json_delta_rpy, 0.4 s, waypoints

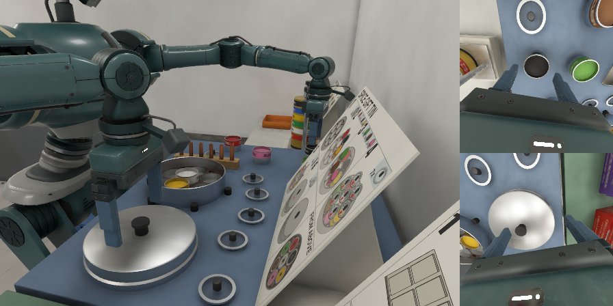R 348 -288 112, -1 0 -100, 0 -100 0, 110. L 613 294 73, 1 0 -100, -19 -98 0, 72. Base. Camera 587 -636 365, -24 90 -36, 97 26 0

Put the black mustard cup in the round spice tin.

{"left": {"position": {"x": -0.6, "y": 0.4, "z": -33.6}}, "base": {"forward": -0.1, "left": -0.1, "turn_left": 0.0}}
